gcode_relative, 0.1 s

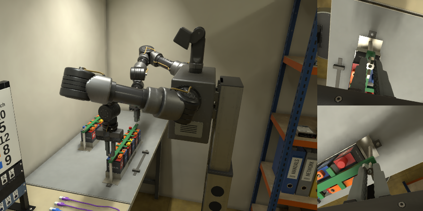R 389 -212 159, 0 0 -100, -25 -97 0, 12. L 385 208 159, 0 0 -100, 100 1 0, 13. Base. Camera -12 1121 749, 19 -92 -33, -98 -21 5

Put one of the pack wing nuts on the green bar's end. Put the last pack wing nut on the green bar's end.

T1 G91 G1 X0.1 Y0.3 Z-3.3 A0.0 B0.0 C0.0 S7.5
T2 G91 G1 X0.2 Y0.4 Z-2.7 A0.0 B0.0 C0.0 S8.2
